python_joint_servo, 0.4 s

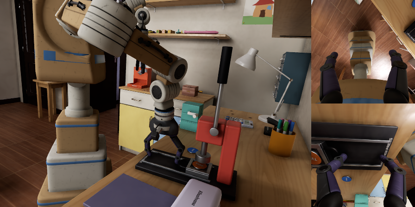R joints 58 75 -81 110 -61 -12 -23, 303 -415 791, 11 14 -98, -78 62 0, 81, tips 0 -49 146, 0 48 147. L joints 122 -15 -91 89 -80 30 -74, 282 -32 1046, 0 0 -100, 0 -100 0, 126, tips 0 75 146, 0 -74 147. Torso joints 502. Camera 99 -977 1116, 27 93 -24, 96 -26 7
right.servo_j([1.008, 1.316, -1.414, 1.917, -1.060, -0.203, -0.395])
right.gripper.move(0.081)
right.move_thumb(0.000, -0.049, 0.146)
right.move_index(0.000, 0.048, 0.147)
left.servo_j([2.138, -0.257, -1.595, 1.552, -1.404, 0.529, -1.293])
left.gripper.move(0.126)
left.move_thumb(0.000, 0.075, 0.146)
left.move_index(0.000, -0.074, 0.147)
torso.move(0.502)

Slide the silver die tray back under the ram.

right.servo_j([1.013, 1.311, -1.411, 1.898, -1.062, -0.199, -0.406])
right.gripper.move(0.088)
right.move_thumb(0.000, -0.056, 0.145)
left.servo_j([2.138, -0.258, -1.595, 1.551, -1.404, 0.530, -1.294])
